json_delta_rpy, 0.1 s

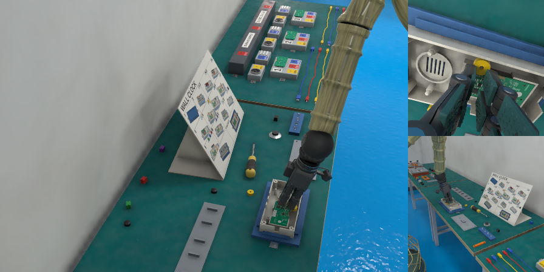R 557 -70 60, 25 5 -97, -21 98 0, 12. Base. Camera 227 1042 1105, 40 -71 -58, -87 -49 0

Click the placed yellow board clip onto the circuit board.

{}
